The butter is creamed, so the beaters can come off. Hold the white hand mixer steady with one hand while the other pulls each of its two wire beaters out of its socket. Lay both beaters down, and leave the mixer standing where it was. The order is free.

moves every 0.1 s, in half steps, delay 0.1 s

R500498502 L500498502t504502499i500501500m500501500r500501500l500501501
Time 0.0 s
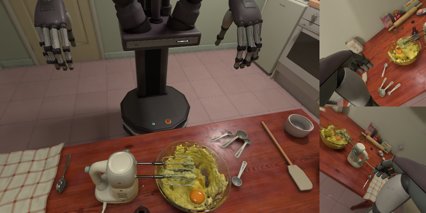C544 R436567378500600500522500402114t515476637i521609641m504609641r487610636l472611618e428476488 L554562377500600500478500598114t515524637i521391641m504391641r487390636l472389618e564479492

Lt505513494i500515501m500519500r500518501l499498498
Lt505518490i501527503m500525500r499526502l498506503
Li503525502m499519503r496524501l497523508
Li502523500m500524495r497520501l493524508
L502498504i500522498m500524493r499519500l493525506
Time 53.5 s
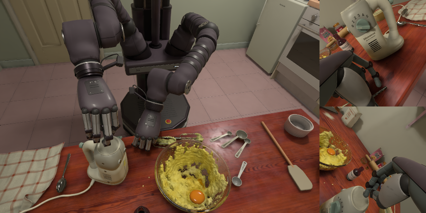C544 R470593322495595470553477418000t514557631i520531633m504557640r488542634l473549621e444535449 L488641347486599497520505598063t521543627i524458636m504472587r488455637l479470556e556577447

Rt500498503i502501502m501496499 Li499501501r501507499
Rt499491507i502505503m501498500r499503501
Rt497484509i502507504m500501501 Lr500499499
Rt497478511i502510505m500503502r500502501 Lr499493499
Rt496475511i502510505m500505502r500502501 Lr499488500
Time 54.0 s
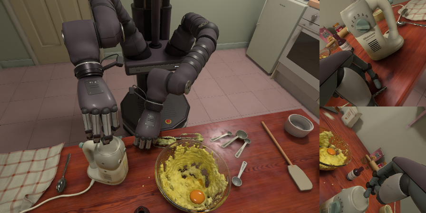C544 R470593322495595470553477418000t515566627i521534635m504550638r488544635l473549621e444535449 L488641347486599498520505598062t521543627i522459638m504472587r489463636l479470556e556577447

Lr499487501
Rt497481508i502508503r500501501l500501500 Lr500497502
Rt493467513i504522506m500511503r498515504l499511504 Lr500504503
Rt492442515i505548507m500536505r498542505l498541505 Lr501512500
Rt492430508i502564501m500552502r498556500l499554499 Lr501512500
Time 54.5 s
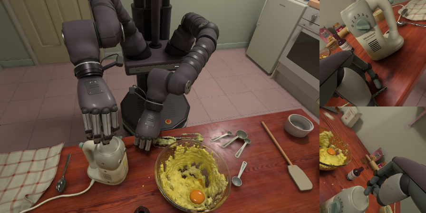C544 R470593322495595470553477418000t514557632i523544639m504552640r487550637l473552622e444535449 L488641347486599497520505598062t521543627i522459638m504472587r488453637l479470556e556577447

Rt500443496r501540497l501540495 Lr501512498
Rt505467493i498524496r502519497l501520493 Lr500505499
Rt505484496i497508499m500510498r502510497l500509496 Lr499495499
Rt503495499 Lr500488501
Rt502499500 Lr500488501
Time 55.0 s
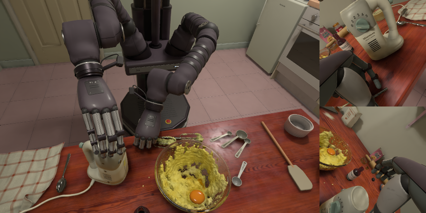C544 R470593322495595470553477418114t511476637i524609640m504605641r487606637l472608620e444535449 L488641347486599498520505598062t521543627i522459638m504472587r489467635l479470556e556577447

Rt502505502i499495500m500496500r500495500l501493502 Lr501491500
R502508504l501490503 L500494496r500491502
R502522504500498500500i499495500m500495500r500494500l501492502 L499486492r499497502
R502542504t500508501i500495500m500495500r500495500l500495500 L499472490i500499500r499502501
R502556502i500495500m500495500r500495500l500496500 L499456492r499504499
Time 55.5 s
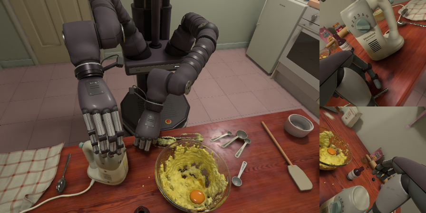C544 R470595322495595470553477418110t514479639i522605640m504605641r488604636l473601621e444535449 L488640347486599498520505598062t521543627i522459638m504472587r489451637l479470556e555578447

R502564502t501506500i500495500m500495500r500495500l500496500 L500430496i499498499r500501498
R502566502t501505500i499494500m500495500r500495500l500496500 L504406504i499498499r500499498
R500558504t501505500i500495500m500495500r500495500l500496500 L519390517i499498499
R502548504t500506500i500495500m500495500r500495500l500496500 L536388534
R502528504t500501500i500495500m500495500r500495500l500496500 L560400554r500499499
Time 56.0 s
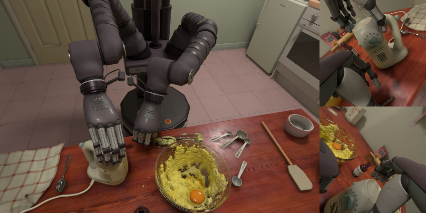C544 R470607322495595470554477419091t515490639i521596640m504596641r488596636l473594621e444537447 L488627346486599498520505598063t521543627i521457637m504472587r488453635l479470556e554573448

Ri500495500m500495500r500495500l500496500 L579420571
Ri500495500m501500500r500495500l500496500 L590438582
Ri500495500r500495500l500496500 L592448586
Ri500495500r500495500l500496500 L586458580
R500498502i500495500r499500500l500496500 L575464571
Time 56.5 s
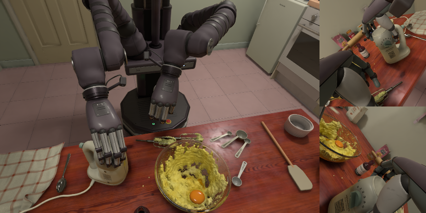C544 R470611322495595470554477419086t515490639i521588640m504595641r488589636l473588621e444538447 L502611358486599497520506598063t521543627i520456637m504472587r488453634l479470556e573557457

Ri500495500m499500500r500501500l500496500 L556474554e555464546
Ri500495500l500496500 L539482537e534476532
Rt500508501i500496500m500498500r500499500l500504500 L521490521
Rt501524501i499489499m500493499r500497500 L511494511
Rt502539499i499481497m500489499r500495500
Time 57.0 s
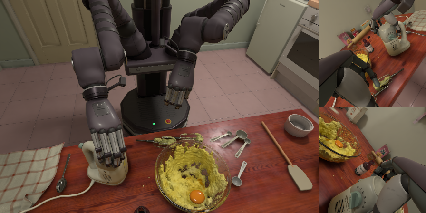C544 R470611322495595470554477419085t515490639i521585640m504595641r487589636l473583621e444538447 L514606368486599497520506598063t521543627i520456637m504472587r488453634l479470556e585549466

Rt502543498i499477496m500488499r501494500
Ri499475496m500487499l500499500
Rr501494499
Rt502542497
hold
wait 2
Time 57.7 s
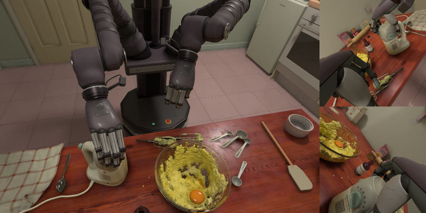C544 R470610322495595470553477419081t515494640i520586641m504593641r487587636l473587621e444538447 L514606369486599498520505598064t521543627i520456637m504472587r488453634l479470556e585549467

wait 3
R506496502500498500500
R508492497500496502500
R513492491500492502500
R517492487498490500500
R519492483498488500500 L502498502
